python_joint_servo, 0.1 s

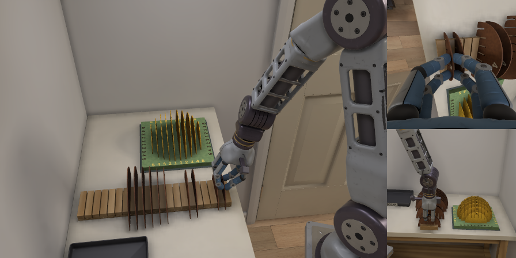R joints 38 16 139 42 22 -97, 642 -188 59, 27 10 -96, 90 32 29, 0, tips 18 -8 147, 18 8 147, -18 8 147, -18 -8 147. Torso joints 352. Base. Camera 566 536 854, 17 -75 -64, -97 -23 0
arm.servo_j([0.664, 0.273, 2.433, 0.733, 0.376, -1.687])
arm.gripper.move(0.000)
arm.move_thumb(0.018, -0.008, 0.147)
arm.move_index(0.018, 0.008, 0.147)
arm.move_middle(-0.018, 0.008, 0.147)
arm.move_ring(-0.018, -0.008, 0.147)
torso.move(0.352)
base.move(0.000, 0.000, 0.000)

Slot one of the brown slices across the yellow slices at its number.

arm.servo_j([0.647, 0.271, 2.423, 0.643, 0.377, -1.584])
arm.move_thumb(0.018, 0.002, 0.141)
arm.move_index(0.018, -0.008, 0.139)
arm.move_middle(-0.018, -0.008, 0.139)
arm.move_ring(-0.018, 0.007, 0.140)
